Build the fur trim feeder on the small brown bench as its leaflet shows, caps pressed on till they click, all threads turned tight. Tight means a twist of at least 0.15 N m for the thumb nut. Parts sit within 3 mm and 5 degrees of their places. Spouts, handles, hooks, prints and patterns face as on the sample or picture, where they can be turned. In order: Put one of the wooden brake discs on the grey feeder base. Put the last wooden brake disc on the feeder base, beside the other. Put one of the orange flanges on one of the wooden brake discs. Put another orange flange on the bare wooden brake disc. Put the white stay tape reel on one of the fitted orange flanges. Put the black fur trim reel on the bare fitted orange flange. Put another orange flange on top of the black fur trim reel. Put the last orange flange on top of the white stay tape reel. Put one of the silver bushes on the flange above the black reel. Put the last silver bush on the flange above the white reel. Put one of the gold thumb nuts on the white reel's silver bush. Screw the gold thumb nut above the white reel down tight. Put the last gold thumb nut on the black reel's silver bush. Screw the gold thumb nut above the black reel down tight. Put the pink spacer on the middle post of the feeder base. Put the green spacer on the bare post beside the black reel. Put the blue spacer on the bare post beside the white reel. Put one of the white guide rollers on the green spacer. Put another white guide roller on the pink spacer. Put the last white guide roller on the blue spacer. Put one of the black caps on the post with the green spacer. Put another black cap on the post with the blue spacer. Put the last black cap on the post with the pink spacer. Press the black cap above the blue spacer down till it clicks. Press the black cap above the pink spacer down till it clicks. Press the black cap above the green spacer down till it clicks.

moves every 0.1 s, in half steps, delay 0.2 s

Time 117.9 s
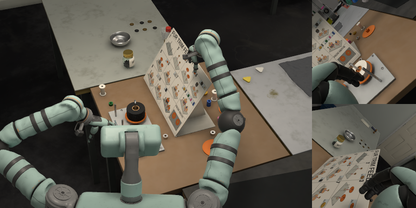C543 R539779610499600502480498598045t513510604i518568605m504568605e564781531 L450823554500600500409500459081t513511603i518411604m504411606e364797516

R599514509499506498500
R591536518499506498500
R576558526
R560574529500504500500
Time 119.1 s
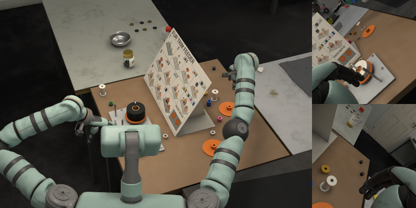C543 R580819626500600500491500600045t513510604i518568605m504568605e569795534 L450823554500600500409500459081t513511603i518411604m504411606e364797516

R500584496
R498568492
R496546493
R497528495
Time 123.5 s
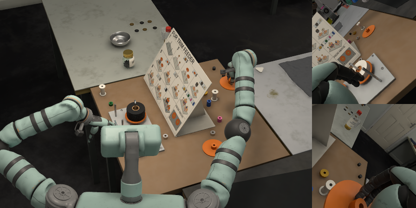C543 R576809624500600501493499600016t513524604i518552605m503553605e571793533 L450823554500600500409500459081t513511603i518411604m504411606e364797516

R454408463503506501500e481452490
R447412462503508501500
R432426465503506501500
R419442470503504501500
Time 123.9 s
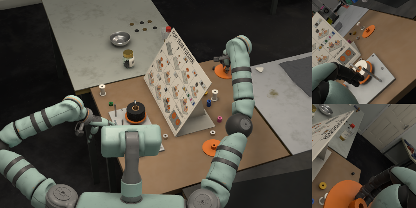C543 R568788617500600503497497600016t513524604i518552605m504552605e570783530 L450823554500600500409500459081t513511603i518411604m504411606e364797516

R407464477
R399484483500498500500
R397502488500494500500
R399516492498492501500
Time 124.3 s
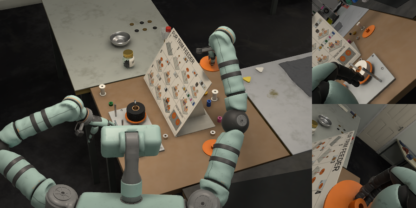C543 R551776611500600505501495600016t513524604i518552605m504552605e566777529 L450823554500600500409500459081t513511603i518411604m504411606e364797516

R401526495496490502500
R401530500496486502500
R401534500497486499500e452510516
R402534499497488499500
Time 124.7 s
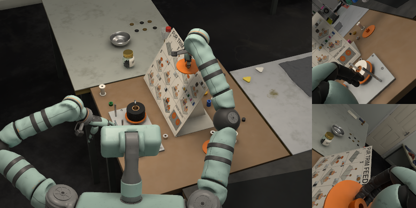C543 R528779610500600504495496600016t513524604i518552605m504552605e559779532 L450823554500600500409500459081t513511603i518411604m504411606e364797516

R403532496498488501500
R403532496498490501500
R404534498498492501500
R405536500498494501500
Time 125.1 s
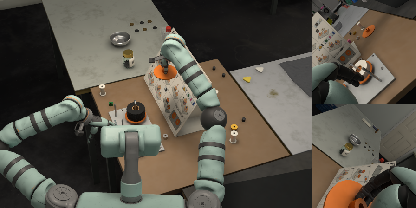C543 R506787611500600501485499599016t513524604i518552605m504552605e548780535 L450823554500600500409500459081t513511603i518411604m504411606e364797516

R413544498500496500500
R426554496500496500500
R453566497
R480574497
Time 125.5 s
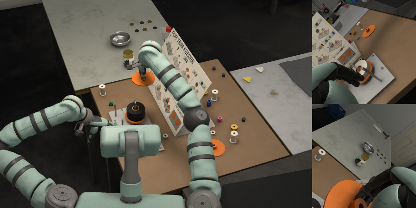C543 R483797611501600500481500598016t513524604i518552605m504552605e532785538 L450823554500600500409500459081t513511603i518411604m504411606e364797516

R495574496
R501564497
R503546496t502512496i499493498
R502528495e510516502
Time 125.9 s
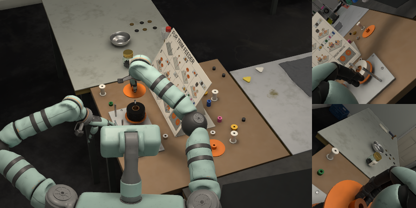C543 R478812611500600500480500598016t513524604i518552605m504552605e535792540 L450823554500600500409500459081t513511603i518411604m504411606e364797516

R503512496
hold
hold
hold
